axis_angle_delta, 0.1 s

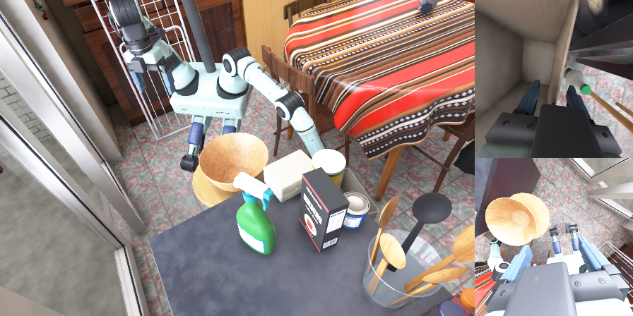R 358 63 1036, 0 0 -100, 0 -100 0, 94. L 218 613 358, 13 8 -99, 51 -86 -1, 54. Camera 975 568 1479, -62 -28 -73, -29 95 -12

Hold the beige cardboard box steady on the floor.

right position: 0.0 0.0 0.0
left position: 0.0 0.0 0.0; gripper: 2.3
